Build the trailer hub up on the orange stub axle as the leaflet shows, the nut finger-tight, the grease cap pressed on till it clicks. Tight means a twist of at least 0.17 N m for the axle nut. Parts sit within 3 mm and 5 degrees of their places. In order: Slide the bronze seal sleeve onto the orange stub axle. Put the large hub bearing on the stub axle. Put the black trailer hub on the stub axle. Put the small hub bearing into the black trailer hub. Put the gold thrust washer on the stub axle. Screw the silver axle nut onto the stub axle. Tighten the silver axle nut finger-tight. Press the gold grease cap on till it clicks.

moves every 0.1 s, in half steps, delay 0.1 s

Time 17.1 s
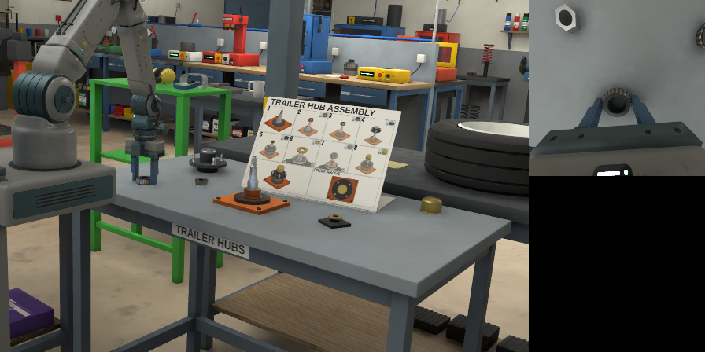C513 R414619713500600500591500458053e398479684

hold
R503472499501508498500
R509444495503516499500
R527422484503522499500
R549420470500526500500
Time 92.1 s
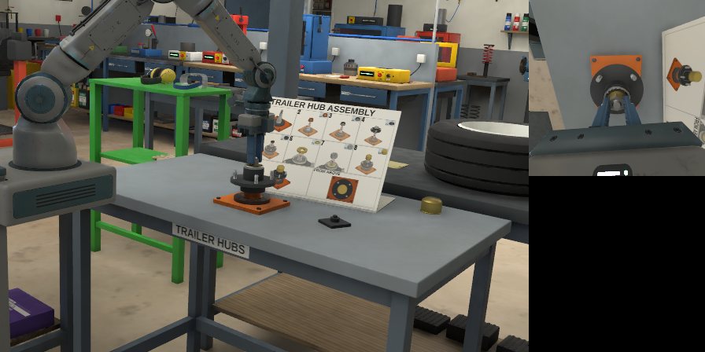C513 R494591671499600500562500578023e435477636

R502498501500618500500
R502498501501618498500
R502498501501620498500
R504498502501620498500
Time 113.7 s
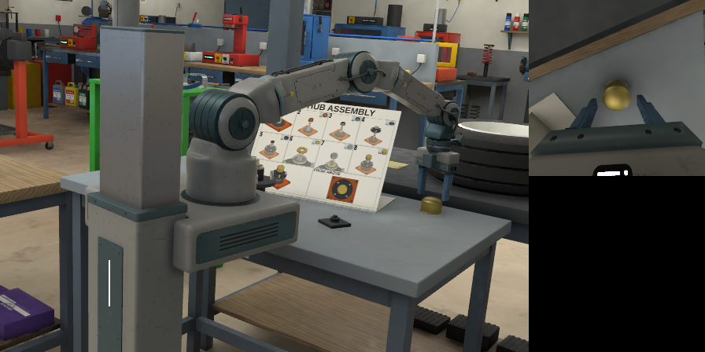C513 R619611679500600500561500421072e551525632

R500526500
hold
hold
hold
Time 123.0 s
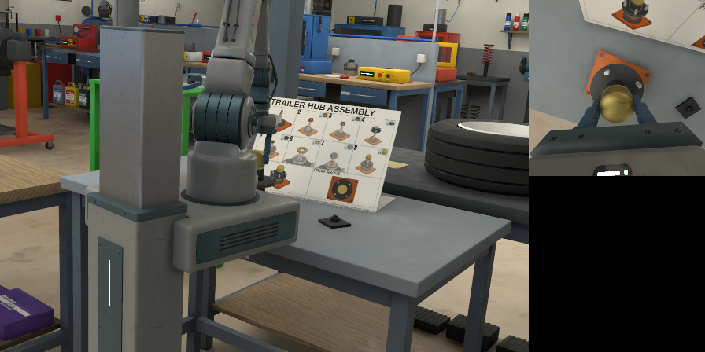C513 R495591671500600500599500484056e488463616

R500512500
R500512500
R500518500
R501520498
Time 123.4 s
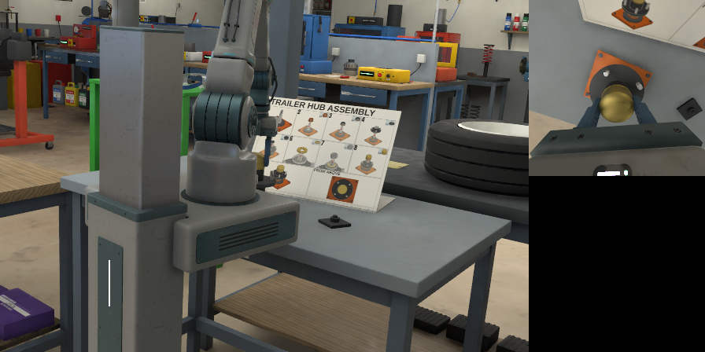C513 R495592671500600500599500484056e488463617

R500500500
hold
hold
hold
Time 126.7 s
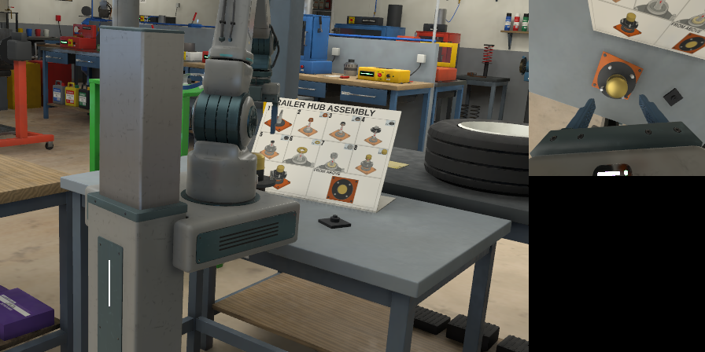C513 R495570670500600500599500485080e485457602

hold
hold
hold
hold
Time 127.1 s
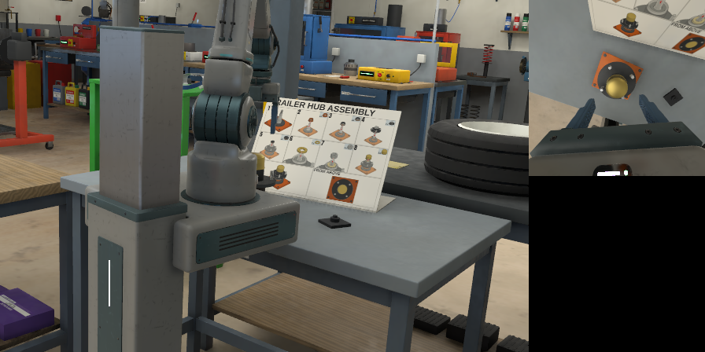C513 R495570671500600500599500485080e485457602

hold
hold
hold
hold
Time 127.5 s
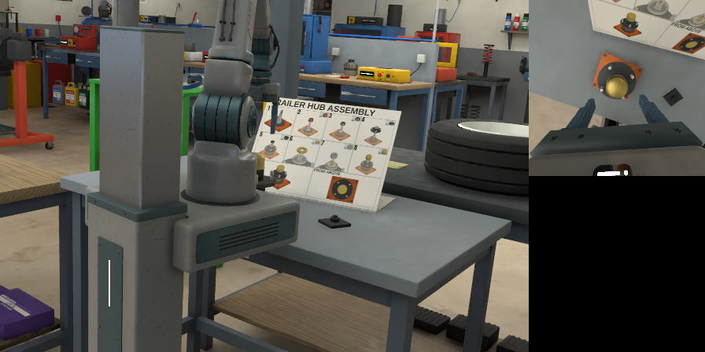C513 R495570671500600500599500485080e485457602

done
